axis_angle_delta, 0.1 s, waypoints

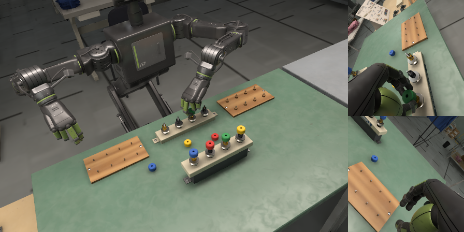R 401 -464 147, -1 0 -100, 99 15 -1, 25, tips 15 27 125, 23 66 125, 6 67 125, -10 41 66, -21 38 59. L 482 -43 79, 0 0 -100, -20 98 0, 17, tips 19 -31 124, 25 -65 125, 5 -63 125, -10 -43 56, -22 -41 51. Base. Camera 1113 -468 743, -65 35 -67, 55 83 -10

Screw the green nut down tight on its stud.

right position: 0.0 0.0 0.0; rotation: -0.66 -0.71 -0.22 0.1; thumb: 0.0 0.0 0.0; index: 0.0 0.0 0.0; middle: 0.0 0.1 0.0; ring: 0.0 0.0 -0.1; little: 0.0 0.0 0.0
left position: 0.0 0.0 0.0; rotation: 0.06 -0.04 -1.00 0.5; gripper: 0.2; thumb: -0.6 -1.0 -0.3; index: -0.1 0.5 -0.1; middle: 0.0 0.4 -0.1; ring: 0.0 0.0 0.0; little: 0.0 0.0 0.0
base: 0.0 0.0 0.0
